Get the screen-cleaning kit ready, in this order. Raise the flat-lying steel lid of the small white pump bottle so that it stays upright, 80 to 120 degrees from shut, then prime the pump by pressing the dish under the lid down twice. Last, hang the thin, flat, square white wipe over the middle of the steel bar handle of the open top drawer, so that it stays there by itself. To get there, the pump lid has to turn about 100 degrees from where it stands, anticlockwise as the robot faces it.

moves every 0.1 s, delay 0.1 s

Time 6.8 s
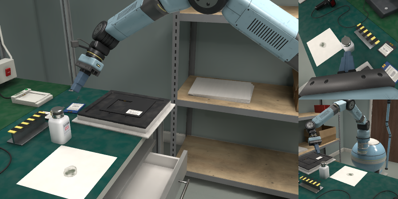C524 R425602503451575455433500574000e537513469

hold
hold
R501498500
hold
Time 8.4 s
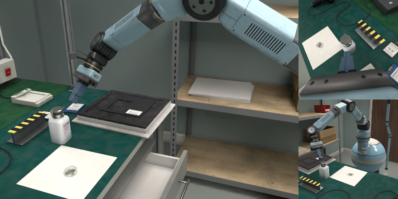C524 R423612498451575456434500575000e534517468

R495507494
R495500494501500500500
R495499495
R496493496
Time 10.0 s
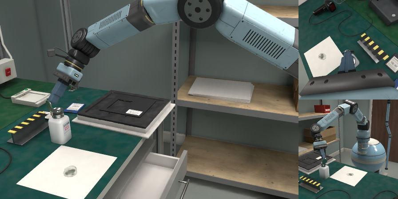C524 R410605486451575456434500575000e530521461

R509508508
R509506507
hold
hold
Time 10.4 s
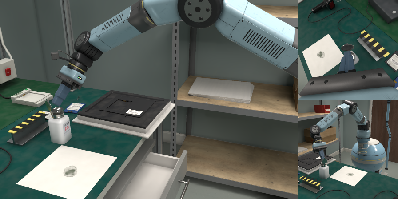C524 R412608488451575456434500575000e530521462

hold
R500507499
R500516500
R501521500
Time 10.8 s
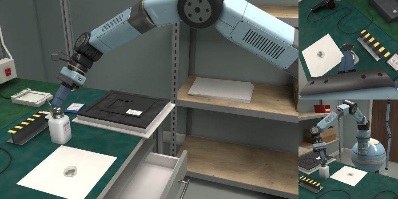C524 R412610488451575456434500575000e530521462

R501518500e495510500
R501518500
hold
hold
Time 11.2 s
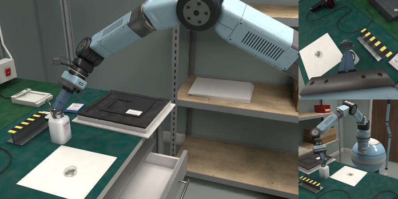C524 R412612488449574456434499575000e529523463

R501503500
R501492500
R501489500
R500490499
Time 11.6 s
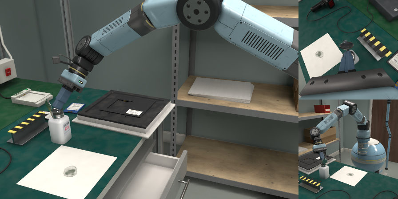C524 R412611488450575456434500575000e529522463

R501500499
R501511499
R501517500
R501516501
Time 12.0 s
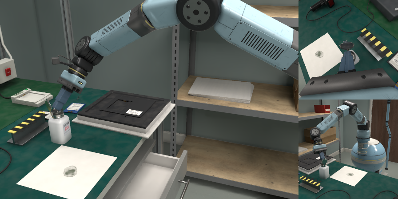C524 R412612488450575456434500575000e529522462

R501517501
R501512501
R503494501
R505475500501501498515e506485491
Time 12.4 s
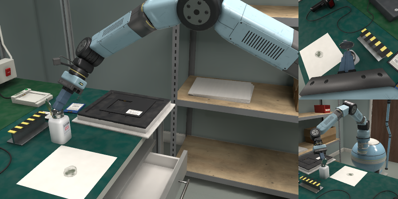C524 R412612488450574456434500575000e529523463

R510472486501503499500e510475480
R513480468501505499533
R516494457501506499500
R516503453501507499540
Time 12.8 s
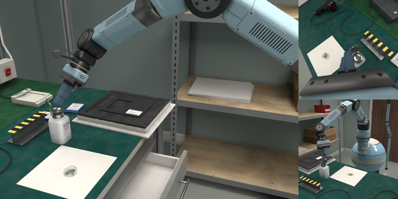C524 R416604480449576459438500578000e533513456

R517511453501508498540
R516518455501508498540
R515524458501508498540
R515529460501508498540
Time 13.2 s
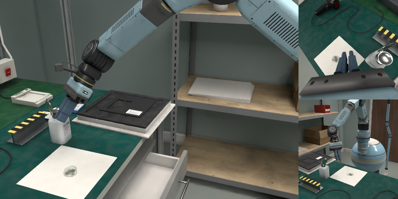C524 R423611460446577466447500585014e538504443

R514532460501508499540
R513532463501508499540e499502479
R510522475501506499534
R506511486501503499500
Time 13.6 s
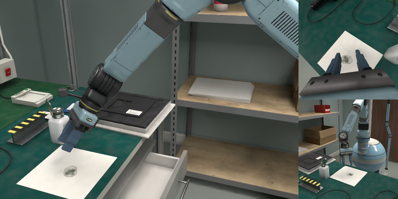C524 R429624445444578473457500590050e539502434

hold
R501500497
R500498500
hold
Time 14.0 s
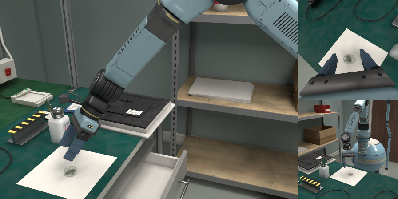C524 R430626443444579475459500591071e539503432

R500500500
R500511500
R500523500
R499529499
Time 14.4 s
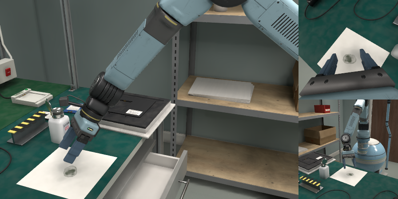C524 R429630443444579475459500591071e538504432

R500529499
R500523500
R500516499e492512501
R500507499e496506498
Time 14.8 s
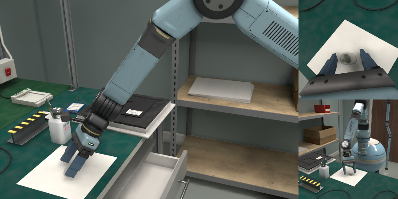C524 R429641442444579475459500591071e533511435

R501503500500500500500e498503499
R501503500500500500490
R501503500500500500490
R501503500500500500490
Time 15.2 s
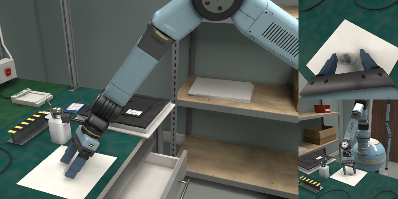C524 R429641442444578474459500591068e532512435

R501503500501500499490
R501503499501500499490
R501503500500500499490
R501503500500500500490
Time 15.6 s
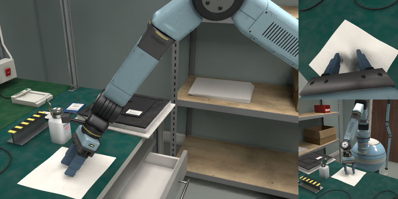C524 R429642442444579474459500591048e532512435

R501503500501500500490
R501503499500500499490
R500503501500500499490
R500503501501500500490
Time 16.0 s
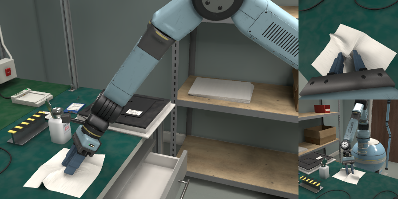C524 R429641442444579474459500591028e532512435

R501503499501500500490
R501503500500501499490
R500504501500501499491
R500504501501500500493
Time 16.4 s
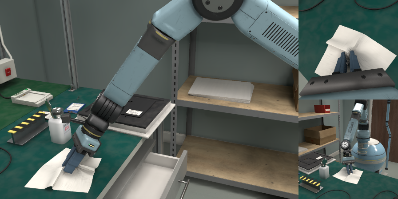C524 R429641442444578474459501591013e532512435

R501504501501500500494
R501504501501500499494
R501504500501500499495
R501504500500500499495
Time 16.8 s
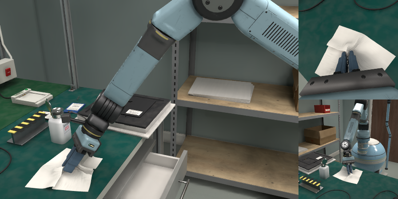C524 R429641442443578475459500591011e532512435

R501504500500500499495
hold
hold
hold
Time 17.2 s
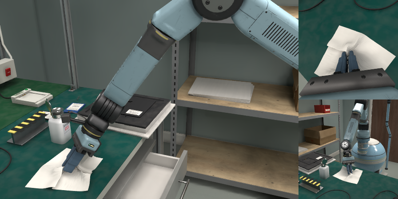C524 R429641442443578474459500591010e532512435

R501488500
R501472500
R502462500
R505461501500499500500e517478492
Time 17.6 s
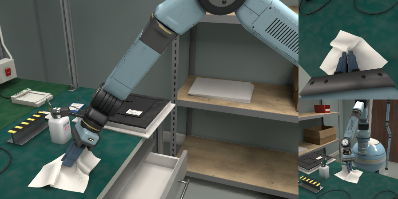C524 R429634442444579475459500591009e535509434

R511458503500497500500
R517456505501494500500
R526456507501492499500
R533459509500490499500
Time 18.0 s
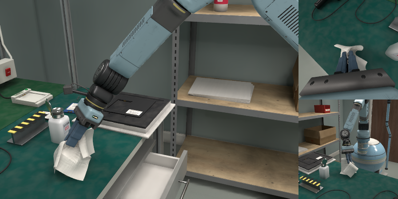C524 R434617444445579472454499589009e543498433

R539467511500489499500
R542477513500489499500
R545487514500489499500
R548495515500489499500
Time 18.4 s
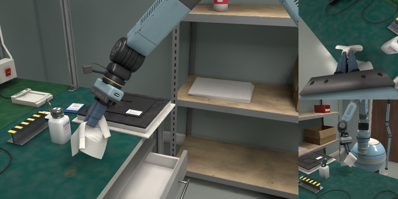C524 R451605449451580464441499581009e555486437

R551501515501489499500e518487512
R553504516501489499500e517488511
R553504516500489499500e516489513
R553505517500489499500e516490514
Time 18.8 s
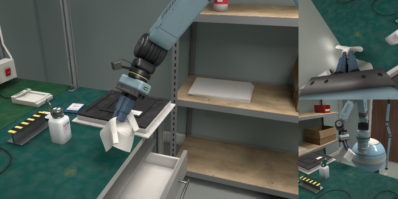C524 R472606456458580458429499570009e564479442

R553505516500489499500e514492513
R552507516500489499500
R549511515501489499500
R547516515501489499500
